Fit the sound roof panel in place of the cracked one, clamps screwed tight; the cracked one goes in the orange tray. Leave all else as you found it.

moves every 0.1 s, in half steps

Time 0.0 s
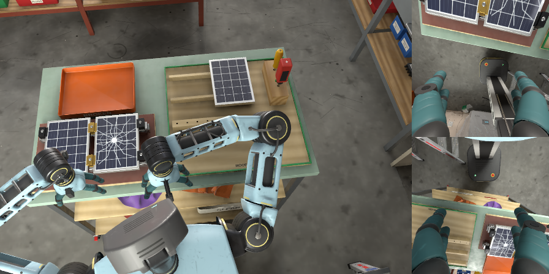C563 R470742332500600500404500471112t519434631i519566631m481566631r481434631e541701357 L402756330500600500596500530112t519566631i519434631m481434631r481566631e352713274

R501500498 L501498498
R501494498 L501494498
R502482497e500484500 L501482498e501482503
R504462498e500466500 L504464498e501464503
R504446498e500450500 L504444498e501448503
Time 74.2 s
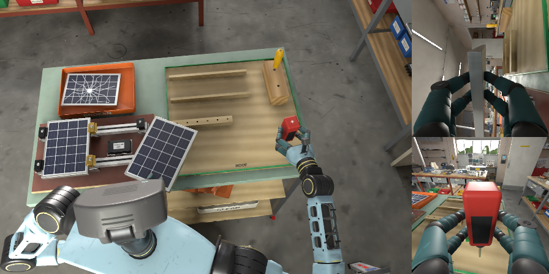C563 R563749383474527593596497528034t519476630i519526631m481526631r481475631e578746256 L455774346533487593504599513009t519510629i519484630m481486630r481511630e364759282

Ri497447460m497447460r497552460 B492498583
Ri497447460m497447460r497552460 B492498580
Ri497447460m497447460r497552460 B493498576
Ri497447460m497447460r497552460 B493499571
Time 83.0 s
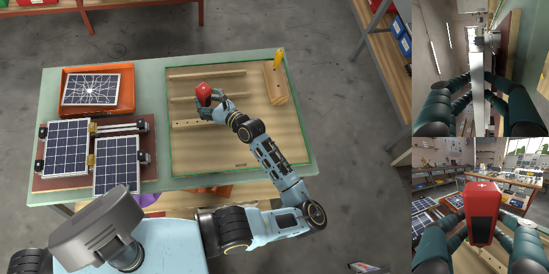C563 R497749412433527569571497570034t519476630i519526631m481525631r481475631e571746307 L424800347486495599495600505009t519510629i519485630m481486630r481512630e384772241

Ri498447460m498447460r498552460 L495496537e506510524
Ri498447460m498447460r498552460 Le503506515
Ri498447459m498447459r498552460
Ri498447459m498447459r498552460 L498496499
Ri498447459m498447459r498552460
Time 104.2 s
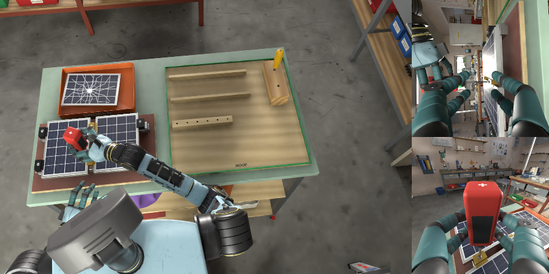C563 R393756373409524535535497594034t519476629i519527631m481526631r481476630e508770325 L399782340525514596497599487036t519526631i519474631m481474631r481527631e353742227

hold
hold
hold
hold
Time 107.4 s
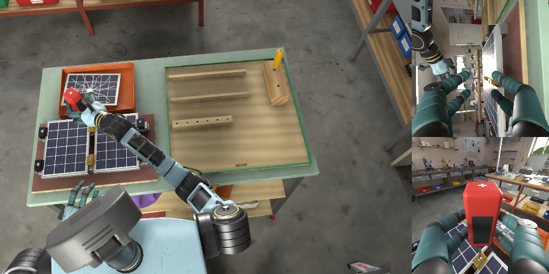C563 R387752408423526558560498580034t519476629i519527631m481526631r481476630e490759333 L399782341525514596497599486036t519526631i519474631m481474631r481527631e353742227

R505506497
R508514496
R507520498
R505520497
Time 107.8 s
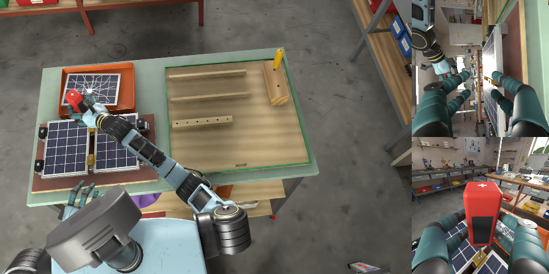C563 R388755408423526558560498580034t519476629i519527631m481526631r481476630e491760333 L399782341525514596497599486036t519526631i519474631m481474631r481527631e353742227

R503520497
R503522497
hold
hold
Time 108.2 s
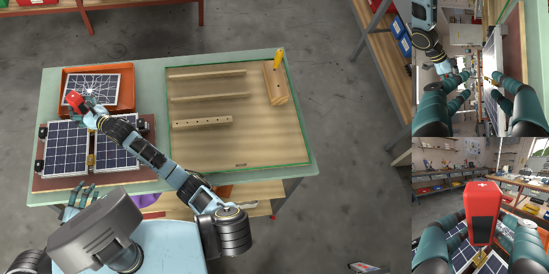C563 R388755407423524558560497580034t519476629i519527631m481526631r481476630e491760332 L399781340525514596497599487036t519526631i519474631m481474631r481527631e353742227

hold
hold
hold
R503520503
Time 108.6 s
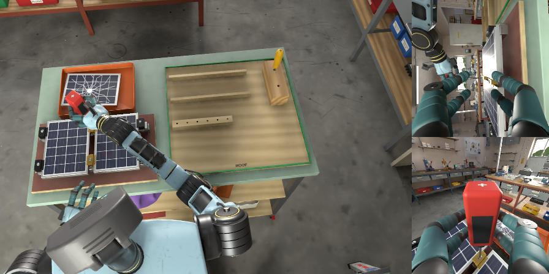C563 R388755407423524558560497580034t519476629i519527631m481526631r481476630e491760332 L399782340525514596497599487036t519526631i519474631m481474631r481527631e352742227

hold
hold
hold
hold
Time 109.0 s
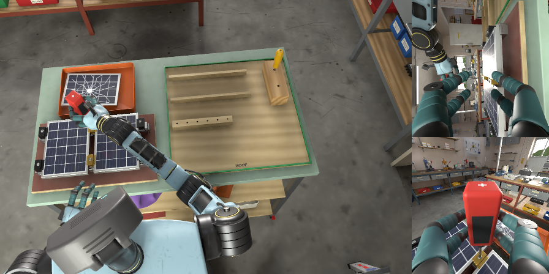C563 R388756407423524558560497580034t519476629i519527631m481526631r481476630e491761332 L399782340525514596497599487036t519526631i519474631m481474631r481527631e353742227

hold
hold
hold
hold
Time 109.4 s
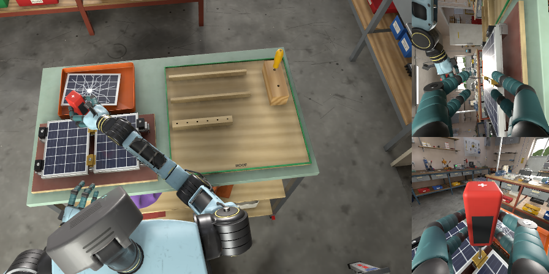C563 R388756407423525558560497580034t519476629i519527631m481526631r481476630e491761332 L399782340525514596497599487036t519526631i519474631m481474631r481527631e353742227

hold
hold
hold
hold
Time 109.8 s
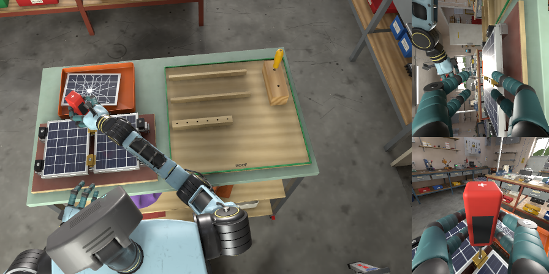C563 R388756407422525558559497581034t519476629i519527631m481526631r481476630e491760332 L399782340525514596497599487036t519526631i519474631m481474631r481527631e353742227

hold
hold
hold
R505504504496500499500
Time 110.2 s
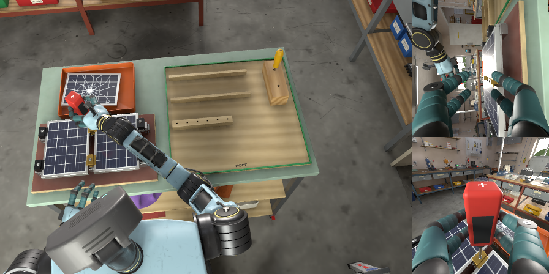C563 R388756407422525557558497581034t519476629i519527631m481526631r481476630e492760333 L399782340525514596497599487036t519526631i519474631m481474631r481527631e353742227

R505494504496496499500
R507476504497494500500
R517458504
R549452504500500500500e537500515
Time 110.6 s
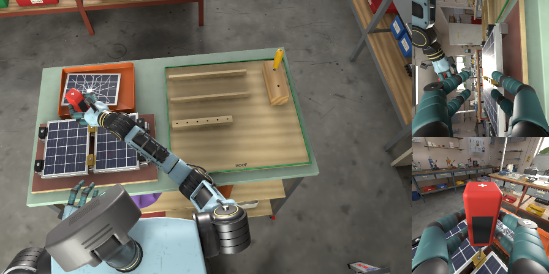C563 R389753408420526554555498583034t519476629i519527631m481526631r481476630e493759335 L399782341525514596497599486036t519526631i519474631m481474631r481527631e353742227

R586464504500506500500e559514508
R614478507500510500500
R629488512500512500500
R633492515500512500500
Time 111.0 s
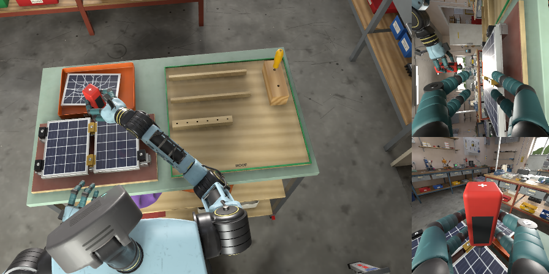C563 R407749410423526558560498580034t519476629i519527631m481526631r481476630e505762336 L399782341525514596497599486036t519526631i519474631m481474631r481527631e353742227

R633494515500514500500
R630494513500514500500e591514482
R622494511500512500500
R600500508500510500500
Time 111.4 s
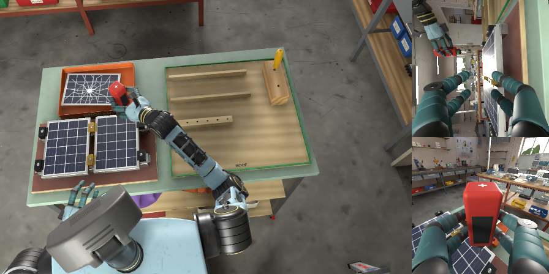C563 R428748412427526563565498576034t519476629i519527631m481526631r481476630e519765332 L399782341525514596497599486036t519526631i519474631m481474631r481527631e352741227

R573506506
R543516505
R520522501500502500500
R508520499
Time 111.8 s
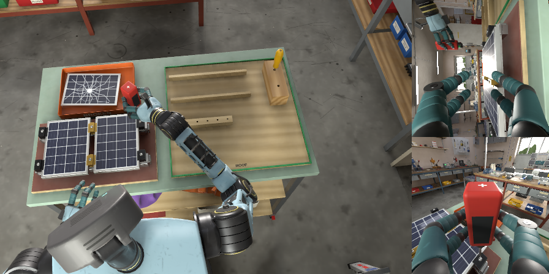C563 R435751413429526565567498574034t519476629i519527631m481526631r481476630e526766330 L399782341525514596497599486036t519526631i519474631m481474631r481527631e352742227

hold
hold
hold
hold
R504506498
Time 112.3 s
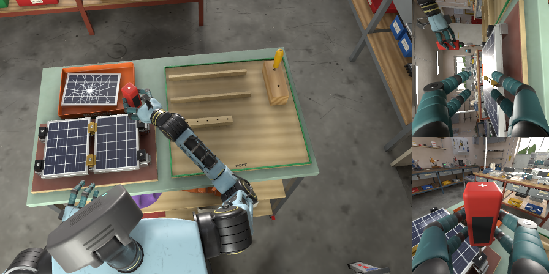C563 R435752413429527565567498574034t519476629i519527631m481526631r481476630e526766329 L399782341525514596497599486036t519526631i519474631m481474631r481527631e352742227

R504516498
R504522498
R503522497
R503522497
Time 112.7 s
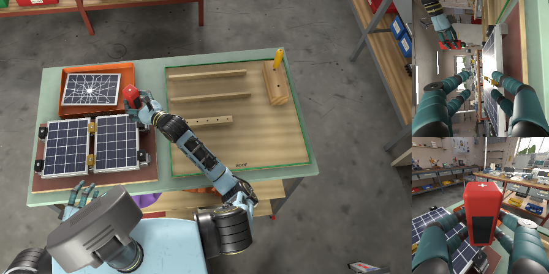C563 R435755413429526565567498574034t519476629i519527631m481526631r481476630e527767328 L399782341525514596497599486036t519526631i519474631m481474631r481527631e352742227

R503524497
R503526500
hold
hold
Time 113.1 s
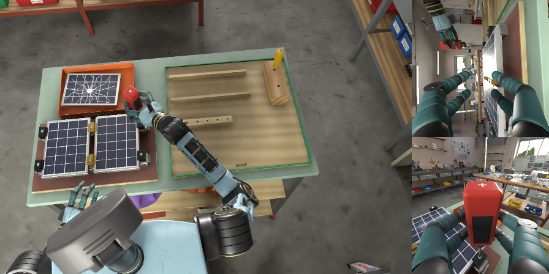C563 R435755412428524565567497574034t519476629i519527631m481526631r481476630e527767327 L399781340525514596497599487036t519526631i519474631m481474631r481527631e353742227

hold
hold
hold
hold
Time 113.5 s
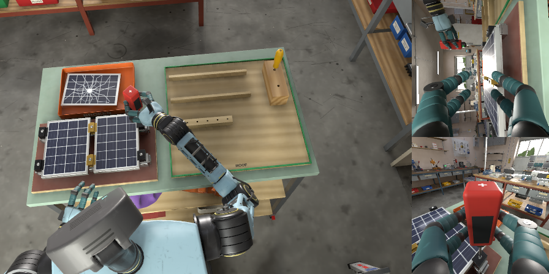C563 R435756412428524565567497574034t519476629i519527631m481526631r481476630e527767327 L399782340525514596497599487036t519526631i519474631m481474631r481527631e353742227

hold
hold
hold
hold
